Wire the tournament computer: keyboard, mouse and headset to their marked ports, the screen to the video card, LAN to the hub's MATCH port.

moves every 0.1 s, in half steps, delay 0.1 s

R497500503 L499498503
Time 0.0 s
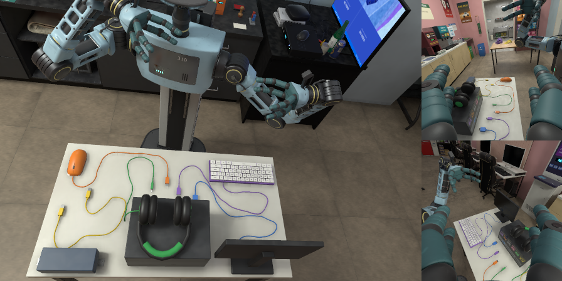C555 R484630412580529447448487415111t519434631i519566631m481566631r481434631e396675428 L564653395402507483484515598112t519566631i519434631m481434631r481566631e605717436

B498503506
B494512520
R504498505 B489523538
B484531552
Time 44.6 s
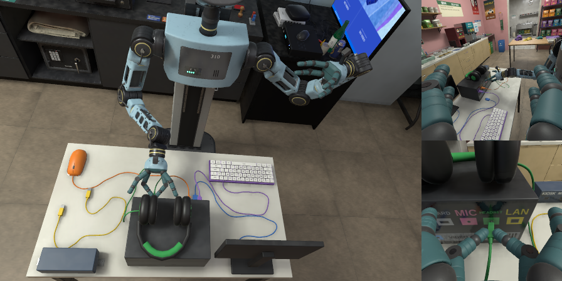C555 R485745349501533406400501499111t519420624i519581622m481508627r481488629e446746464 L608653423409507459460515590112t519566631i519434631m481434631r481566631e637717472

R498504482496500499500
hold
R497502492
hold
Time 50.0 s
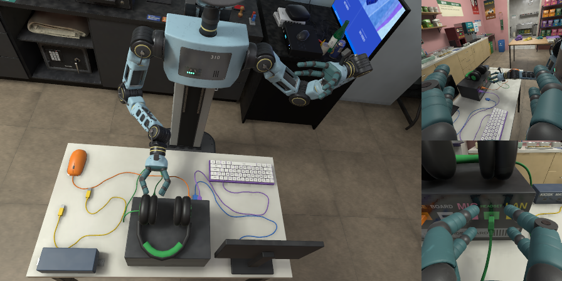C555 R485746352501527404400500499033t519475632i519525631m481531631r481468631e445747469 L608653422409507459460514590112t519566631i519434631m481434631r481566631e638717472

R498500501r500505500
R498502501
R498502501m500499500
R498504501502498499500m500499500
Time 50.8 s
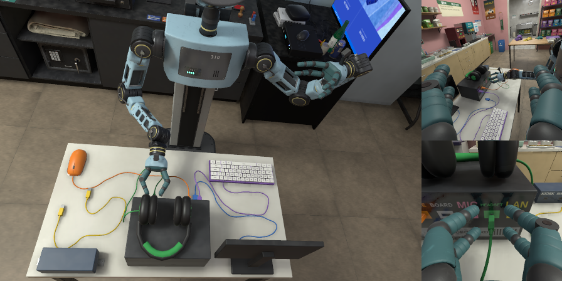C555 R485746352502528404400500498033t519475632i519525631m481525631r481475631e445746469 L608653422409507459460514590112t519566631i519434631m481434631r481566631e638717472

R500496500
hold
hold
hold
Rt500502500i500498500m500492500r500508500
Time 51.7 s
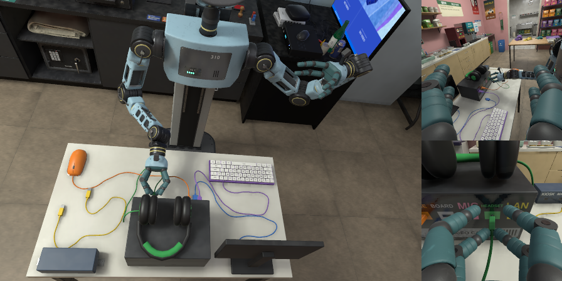C555 R485746352502528404400500498030t519477632i519523631m481509627r481491628e445746469 L608653422409507459460514590112t519566631i519434631m481434631r481566631e637717472

Rm500478486r500522486
Rr500522486
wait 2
R497498499
R497496497499500498500
R497496492
R498498488
R498498484
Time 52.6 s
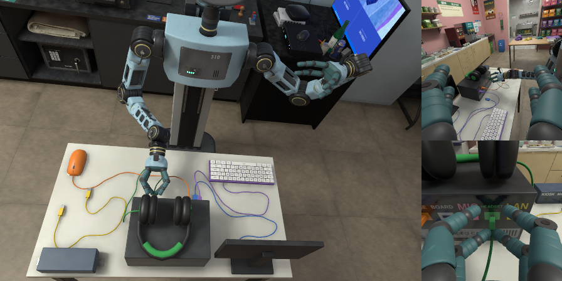C555 R485746352502528404400500498029t519477632i519523631m481508627r481492627e445746468 L608653422409507459460515590112t519566631i519434631m481434631r481566631e638717472

R497500480
hold
hold
hold
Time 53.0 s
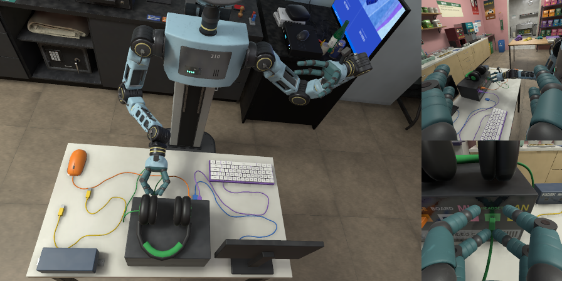C555 R485745351502529404400501498029t519477632i519523631m481508626r481492626e445746467 L608652423409507459460515590112t519566631i519434631m481434631r481566631e638717472

R495500480
hold
R493500481
hold
R496504489
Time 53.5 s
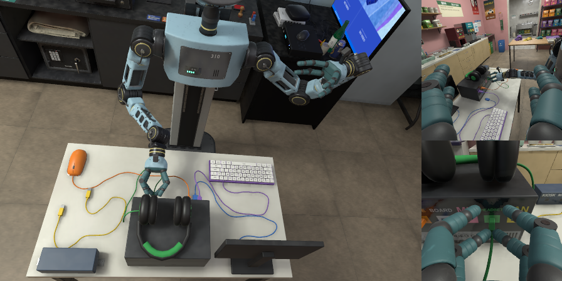C555 R485745350502529404400501498029t519477632i519523631m481508626r481492626e445746467 L608652423409507458460515590112t519566631i519434631m481434631r481566631e638717472

R496506489
hold
hold
hold
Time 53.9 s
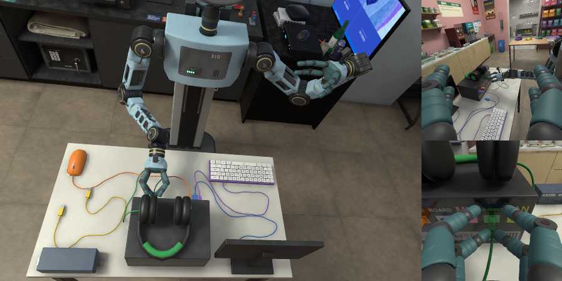C555 R485746350502528404400501498029t519477632i519523631m481508626r481492626e445746467 L608652423409507458460515590112t519566631i519434631m481434631r481566631e638717472

R496500489
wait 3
R497500497t500498499i500502500m500501501r500501500
R497500503m500522506r500478505
R498500505t500498500m500525506r500475506
R498500507r500475505
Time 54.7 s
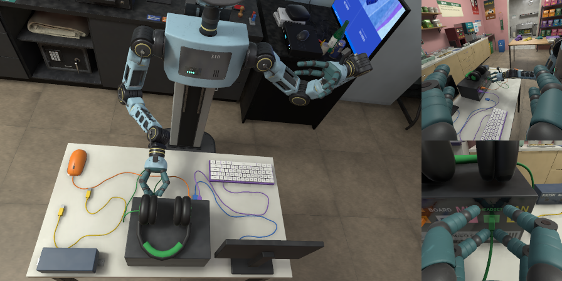C555 R485745350502528404400501498032t519476631i519524631m481512628r481488628e445746467 L608653422409507458460515590112t519566631i519434631m481434631r481566631e638717472

R499496526m500505501r500494501
R500492547m500497499r500504499e491500533
R503490567m500495499r500507499e488500549
R513490572e494500553
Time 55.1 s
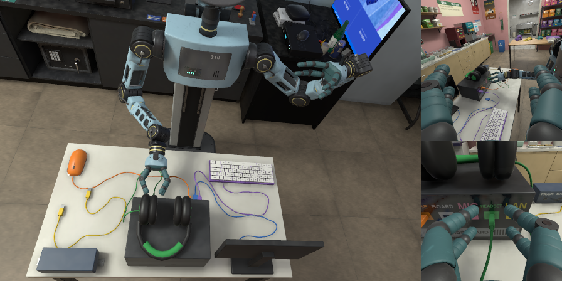C555 R485745354502528404400501498033t519475631i519525631m481529632r481470632e445747471 L608653422409507459460514590112t519566631i519434631m481434631r481566631e637717472

R547494555499498498500m500498500e523506534
R582496532499496498500e554512508
R608498512500496500500r500501500e576514488
R618498503498496501500e583510477
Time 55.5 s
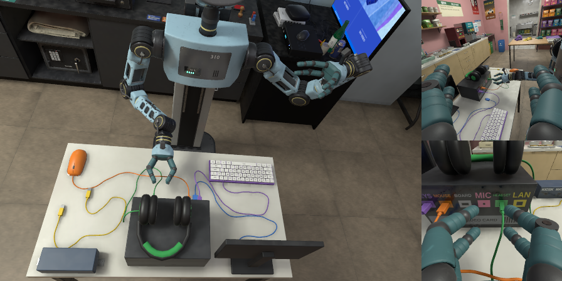C555 R493744364503528404400501497033t519475631i519525631m481526631r481474631e448747477 L608653422409507459460515590112t519566631i519434631m481434631r481566631e638717472

R618500498498494501500
R614504499
R600522500500494500500
R583544500e548496487
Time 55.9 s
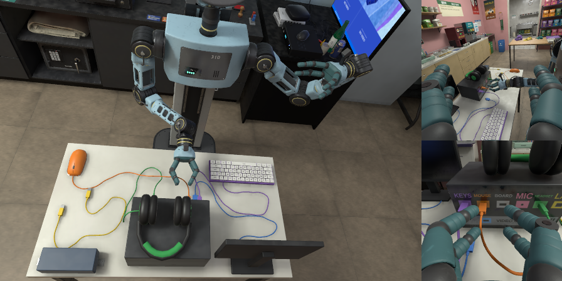C555 R514744364505527404400500494033t519475631i519525631m481525631r481475631e463749473 L608653422409507458460514590112t519566631i519434631m481434631r481566631e638717472

R551556501
R524554502
R506536504m500499500
Rm500498500
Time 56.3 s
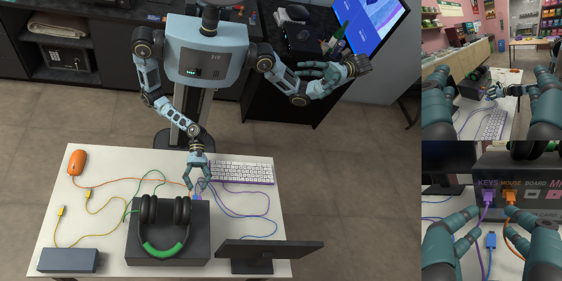C555 R526753363507527404400500493033t519475631i519525631m481526631r481476631e470748472 L608653422409507458460514590112t519566631i519434631m481434631r481566631e637717472

R496504501500498500500
hold
R498500501
Rm500499499
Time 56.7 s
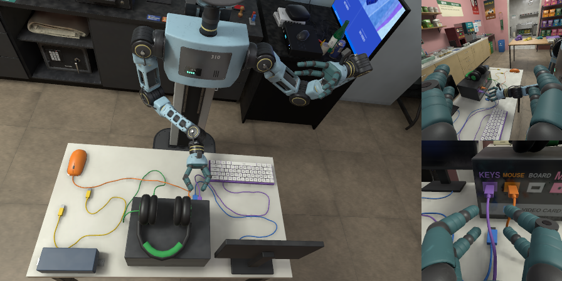C555 R526755364507527404400500492033t519475631i519525631m481525631r481476631e469748472 L608653422409507459460514590112t519566631i519434631m481434631r481566631e637717472

hold
Rm500499499
R497506499499502498500
R500522494499506498500m500499500
R500538489500510500500
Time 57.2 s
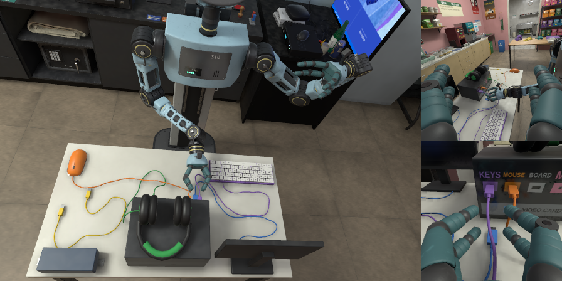C555 R526755364507527404400500492033t519475631i519525631m481525631r481476631e470748472 L608653422409507459460514590112t519566631i519434631m481434631r481566631e637717472

R502546489500510500500
R501542491
R499534496m500501500
R498526501
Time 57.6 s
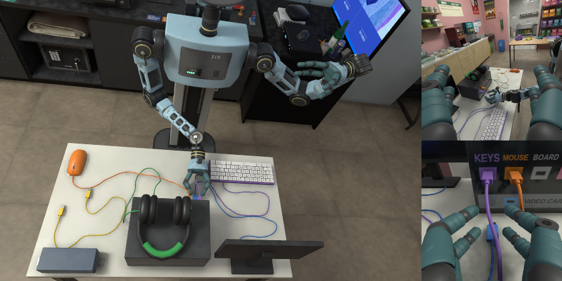C555 R526763361502527404400500498033t519475631i519525631m481524631r481476631e473748471 L608653422409507458460514590112t519566631i519434631m481434631r481566631e637717472

hold
hold
hold
Rt500495500i500507500m500495500r500505500
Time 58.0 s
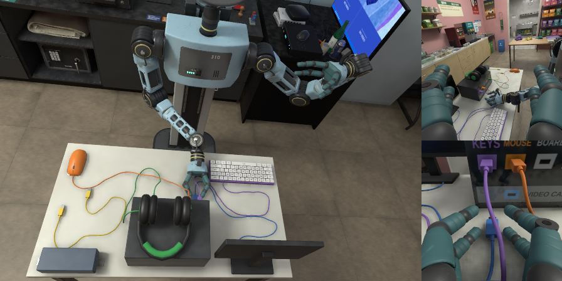C555 R526766361502527404400500498033t519475631i519525631m481525631r481476631e473748470 L608653422409507459460515590112t519566631i519434631m481434631r481566631e637717472

Rt500478500i500524500m500482498r500520497
Rt500467501i500522502m500475491r500525491
Rt500467498i500524499m500476489r500525489
Rt500473496i500523496m500476488r500524488
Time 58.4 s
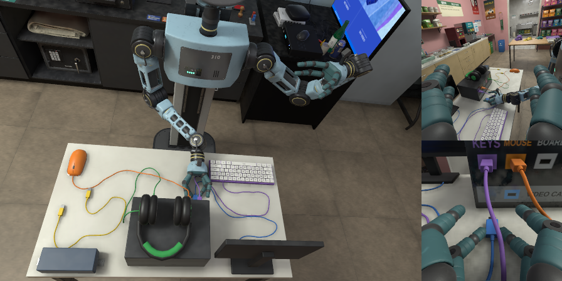C555 R526766361502527404400500498078t519449633i519544632m481516630r481485630e473748470 L608653422409507459460514590112t519566631i519434631m481434631r481566631e637717472

Rt500481494i500521495m500476488
Ri500516496
Ri500512497
Ri500509498
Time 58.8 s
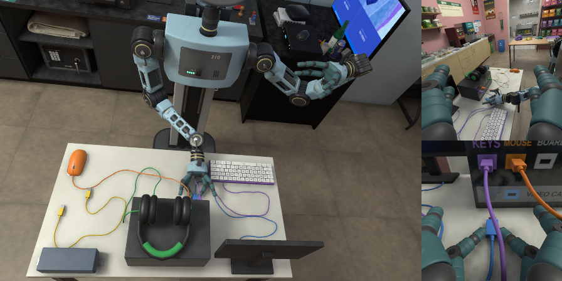C555 R526766361502527404400500498111t519426627i519566628m481516630r481485630e473748470 L608653422409507459460514590112t519566631i519434631m481434631r481566631e637717472

Rt500499500i500508498
hold
hold
hold
R496480501
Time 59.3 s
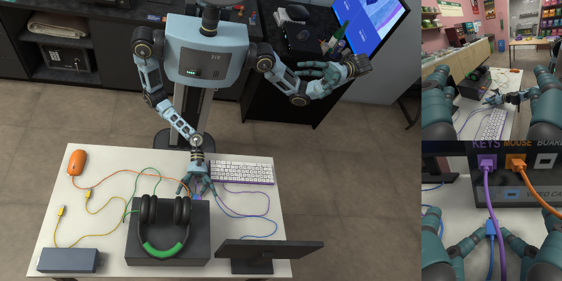C555 R526766361502527404400500498111t519425627i519575626m481516630r481485630e473748470 L608653422409507459460514590112t519566631i519434631m481434631r481566631e637717472

R492464503500502500500
R476458504
R460466508e474506509
R450478507
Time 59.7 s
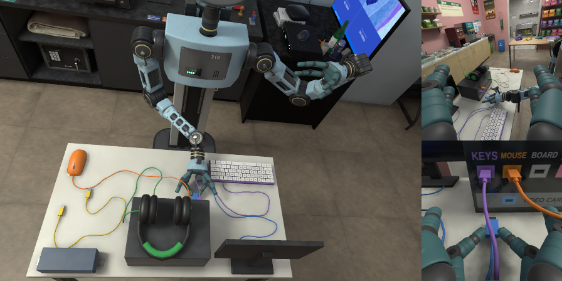C555 R525762361502527404400500498111t519425627i519575626m481516630r481485630e473748471 L608653422409507459460514590112t519566631i519434631m481434631r481566631e637717472

R450486509
R464492506
hold
hold
